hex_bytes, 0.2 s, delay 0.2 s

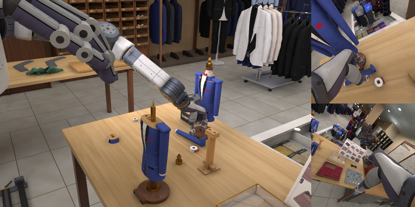R -104 92 237, 31 94 12, 88 -33 33, 96, tips 15 -12 123, 21 106 124, 4 106 125, -13 107 122, -28 104 102. L 174 546 966, 12 98 -14, -76 0 -65, 23, tips 15 -20 124, 15 -73 125, 6 -43 74, -10 -40 66, -22 -39 59. Camera 1458, 0 40 92, 100 0 0

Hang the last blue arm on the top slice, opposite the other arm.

8008008008008008000008008008008008008008008008008008008008008008008707FA8567FC7DA801C22800800800800800800800800800800800800800800800
